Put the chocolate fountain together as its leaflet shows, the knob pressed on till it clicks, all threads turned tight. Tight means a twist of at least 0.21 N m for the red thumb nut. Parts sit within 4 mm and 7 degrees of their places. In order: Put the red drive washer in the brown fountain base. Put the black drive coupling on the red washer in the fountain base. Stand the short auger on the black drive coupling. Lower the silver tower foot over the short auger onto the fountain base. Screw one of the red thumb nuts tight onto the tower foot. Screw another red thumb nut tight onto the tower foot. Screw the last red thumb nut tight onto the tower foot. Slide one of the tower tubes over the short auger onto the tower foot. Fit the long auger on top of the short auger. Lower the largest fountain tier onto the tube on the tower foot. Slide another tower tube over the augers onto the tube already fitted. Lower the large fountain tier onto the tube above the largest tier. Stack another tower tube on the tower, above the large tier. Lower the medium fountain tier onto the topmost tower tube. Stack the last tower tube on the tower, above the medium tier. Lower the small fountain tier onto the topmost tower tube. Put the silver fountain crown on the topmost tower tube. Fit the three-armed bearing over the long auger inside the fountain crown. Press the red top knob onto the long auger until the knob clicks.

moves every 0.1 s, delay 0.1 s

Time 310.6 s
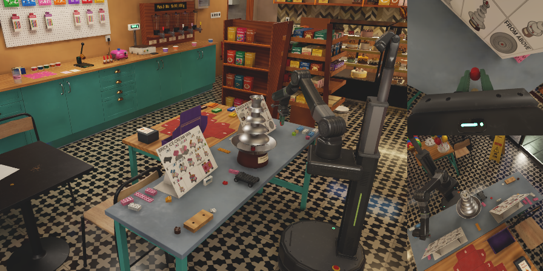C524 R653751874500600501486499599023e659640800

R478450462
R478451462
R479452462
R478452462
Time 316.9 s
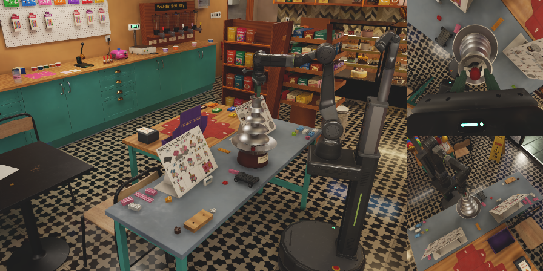C524 R582657755500600500486500599041e664585715

R501485501500500500540
R508477506500500500540
R516472514500500500540
R529479527500500500540
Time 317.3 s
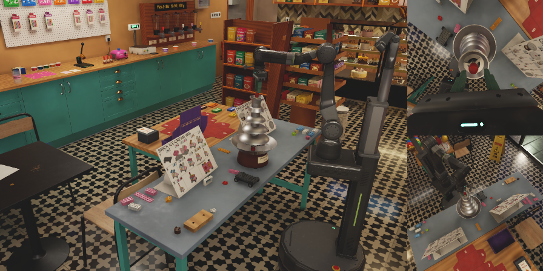C524 R585648758500600500486500599063e666584715

R540490538500500500540
R546496543500500500529
R545497542
R541497538
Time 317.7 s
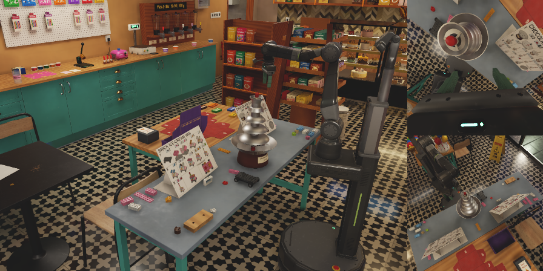C524 R603645775499600499486501599098e674583716

R534497532
R524498523
R514499513
R507500505
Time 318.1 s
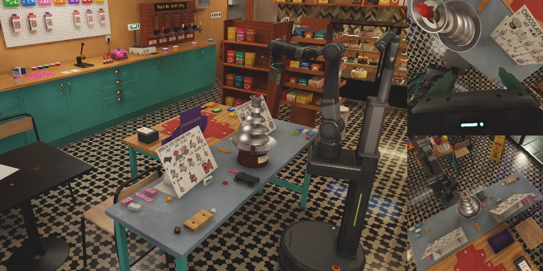C524 R614644786499600499486501599110e676583717

R502500501
hold
hold
hold
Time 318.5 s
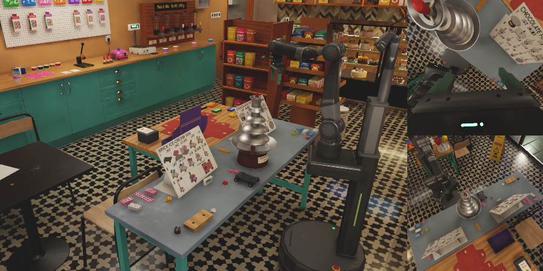C524 R615644787499600500486500599110e676583717

hold
hold
hold
hold
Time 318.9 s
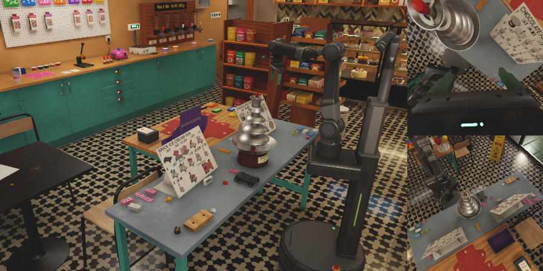C524 R615644787500600500486500599110e676583717

hold
hold
hold
hold
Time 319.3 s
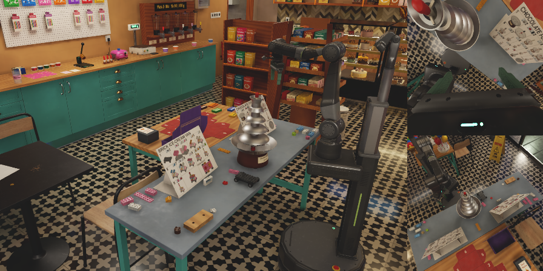C524 R615644787500600500486500599110e676583717

done
